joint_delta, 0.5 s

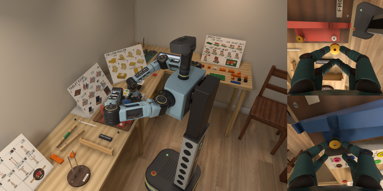R joints 82 11 -110 77 80 -82 66, 480 -73 52, 1 -26 -96, 100 5 0, 33, tips 18 -25 131, 19 25 131, -19 26 131, -19 -27 131. L joints 101 62 -115 121 87 -75 74, 399 229 141, -1 0 -100, -97 -26 1, 19, tips 19 17 130, 19 -18 130, -19 -3 130, -19 6 130. Torso joints 719. Base. Camera -347 1004 1212, 44 -63 -64, -82 -58 1

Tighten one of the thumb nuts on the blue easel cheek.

R532532462584438577202499t500500500i500500500m500499500r500501500 L501500501501501498500485t500472485i499540474m500538467r500462469 T499 B500500500
